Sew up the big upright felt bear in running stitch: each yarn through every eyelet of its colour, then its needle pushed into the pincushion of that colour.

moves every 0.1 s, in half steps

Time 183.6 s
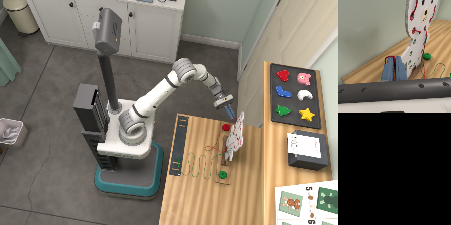C564 R619860421550520416415495448005e538774440

R522576503499498480500
R507572500
R501564498
R499550497
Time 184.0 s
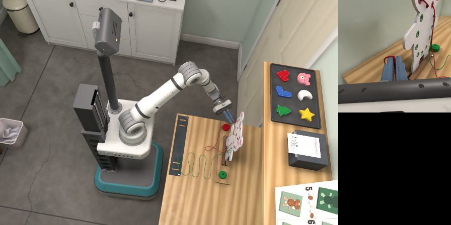C564 R621875421551517416415500448005e546786444

R500534500
R500516500
hold
hold
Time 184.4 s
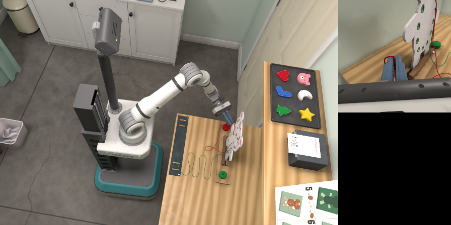C564 R621878421551517416415499448005e548789445

hold
hold
hold
R499508502501500498506
R498516503
